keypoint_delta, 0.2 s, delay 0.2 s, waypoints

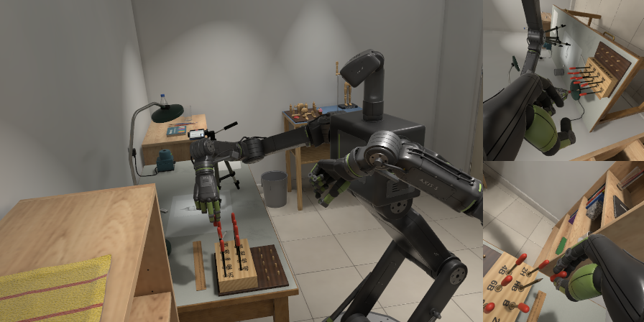R -135 583 1098, 1 100 2, 10 1 -99, 3, tips 15 37 124, 24 54 125, 6 56 125, -10 43 56, -22 42 51. L 148 436 862, -67 74 -4, 4 -2 -100, 10, tips 18 -29 106, 18 -64 108, 7 -44 74, -10 -40 66, -21 -39 60. Base. Camera 837, -3 34 94, 100 8 0

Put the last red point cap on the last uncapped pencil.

R501500499498500497498500506t501512496i497493497m500492496r500500500l501499501 L500500500500500496500500505t500500500i500500500m500501500r500500500l500500500 B500500500
